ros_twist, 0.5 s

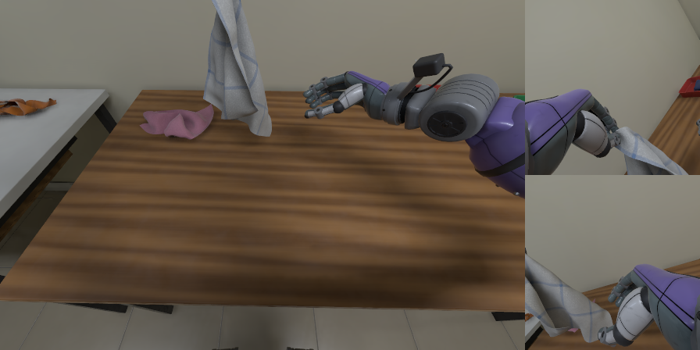R 556 -99 202, 11 88 -47, 99 -10 5, 43, tips 15 18 125, 21 76 126, 4 76 125, -12 76 121. L 595 74 392, 39 -24 -89, -76 47 -46, 0, tips 17 -45 122, 21 -58 126, 6 -53 123, -13 -51 122. Base. Head 0 52. Camera 185 0 437, 62 0 -78, 0 -100 0

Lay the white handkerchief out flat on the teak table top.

right_twist: {linear: {x: -0.017, y: 0.047, z: 0.007}, angular: {x: 0.30, y: 0.05, z: -0.10}}
right_gripper: {position: 0.042}
right_thumb: {thumb_x: 0.000, thumb_y: 0.000, thumb_z: 0.000}
right_index: {index_x: 0.000, index_y: 0.000, index_z: 0.000}
right_middle: {middle_x: 0.000, middle_y: 0.000, middle_z: 0.000}
right_ring: {ring_x: 0.000, ring_y: 0.000, ring_z: 0.000}
left_twist: {linear: {x: 0.000, y: 0.000, z: 0.000}, angular: {x: 0.00, y: 0.00, z: 0.00}}
left_gripper: {position: 0.000}
left_thumb: {thumb_x: 0.000, thumb_y: 0.000, thumb_z: 0.000}
left_index: {index_x: 0.000, index_y: 0.000, index_z: 0.000}
left_middle: {middle_x: 0.000, middle_y: 0.000, middle_z: 0.000}
left_ring: {ring_x: 0.000, ring_y: 0.000, ring_z: 0.000}
cmd_vel: {linear: {x: 0.000, y: 0.000}, angular: {z: 0.000}}
head: {pan: 0.00, tilt: 0.00}
